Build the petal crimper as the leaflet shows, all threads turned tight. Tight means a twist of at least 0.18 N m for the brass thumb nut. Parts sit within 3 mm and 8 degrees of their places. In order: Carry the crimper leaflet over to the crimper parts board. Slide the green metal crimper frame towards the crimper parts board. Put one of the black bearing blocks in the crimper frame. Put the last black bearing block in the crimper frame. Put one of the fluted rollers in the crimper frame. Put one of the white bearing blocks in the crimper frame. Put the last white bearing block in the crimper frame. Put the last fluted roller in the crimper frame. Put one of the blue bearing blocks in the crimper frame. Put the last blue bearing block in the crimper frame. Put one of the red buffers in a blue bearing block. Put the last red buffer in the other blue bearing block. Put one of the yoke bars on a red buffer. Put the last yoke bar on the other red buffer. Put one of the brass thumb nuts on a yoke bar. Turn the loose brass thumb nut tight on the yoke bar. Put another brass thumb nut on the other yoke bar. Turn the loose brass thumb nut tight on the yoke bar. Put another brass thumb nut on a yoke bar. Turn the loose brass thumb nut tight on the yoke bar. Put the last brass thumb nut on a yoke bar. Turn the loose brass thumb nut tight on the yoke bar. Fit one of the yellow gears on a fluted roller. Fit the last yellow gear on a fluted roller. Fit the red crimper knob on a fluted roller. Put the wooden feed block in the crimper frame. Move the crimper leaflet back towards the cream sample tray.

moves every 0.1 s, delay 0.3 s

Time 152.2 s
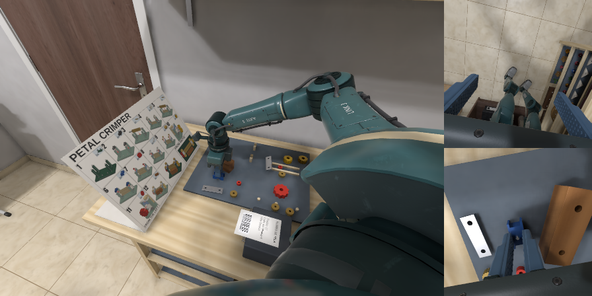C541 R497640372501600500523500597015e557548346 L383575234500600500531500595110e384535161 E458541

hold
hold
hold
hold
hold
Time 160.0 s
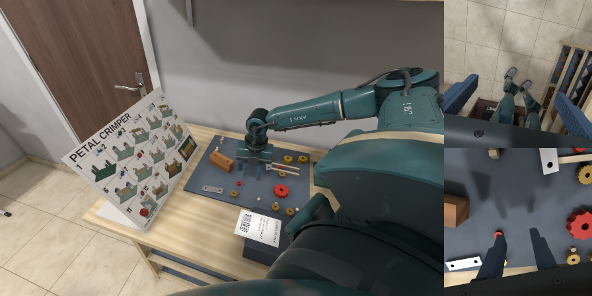C541 R523634365500600499598500483035e584542334 L383575234500600500531500595110e384535161 E458541

R499503500
hold
hold
R500505499500499500500
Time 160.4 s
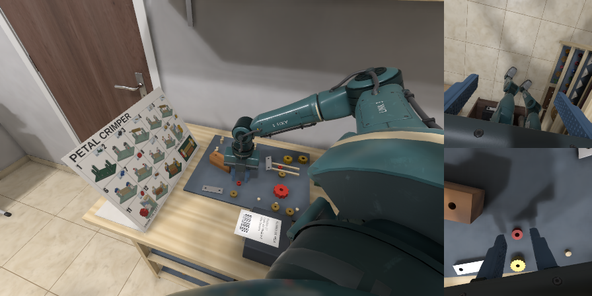C541 R516639365500600499598500483035e574544340 L383575234500600500531500595110e384535161 E458541

R499511498501499499500
R499513498e492501504
R499510500e494499503
R500505500
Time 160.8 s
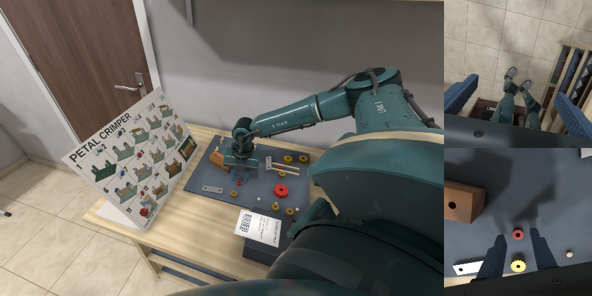C541 R515641365500600500599500483035e574544340 L383575234500600500531500595110e384535161 E458541

R500502500
hold
R500500500500500500465
hold
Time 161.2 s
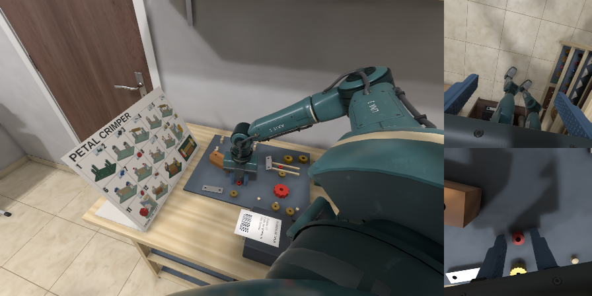C541 R515644364500600500599500483035e571544341 L383575234500600500531500595110e384535161 E458541

hold
hold
hold
hold
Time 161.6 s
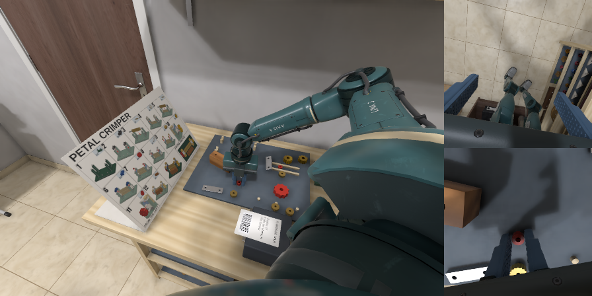C541 R515644364500600500599500484021e571544341 L383575234500600500531500595110e384535161 E458541

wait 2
R502488501
R507477503
R522475510
R539479516499501500500
